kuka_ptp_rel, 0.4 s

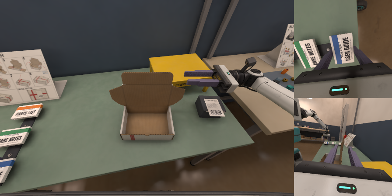R joints 53 52 -59 68 161 -78 82, 516 -174 271, 1 100 0, 100 -1 -2, 45. L joints 34 109 -79 95 107 -46 81, 212 626 45, 0 0 -100, -99 -17 0, 84. Torso joints 393. Base. Head 0 50. Camera 147 0 578, 64 0 -76, 0 -100 0

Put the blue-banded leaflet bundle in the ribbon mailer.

R: PTP_REL {A1 0.02, A2 -0.07, A3 -0.01, A4 -0.14, A5 0.00, A6 -0.08, A7 -0.02}
L: PTP_REL {A1 1.12, A2 5.65, A3 5.97, A4 4.78, A5 0.70, A6 -7.07, A7 0.21}
L: GRIP(74.2)
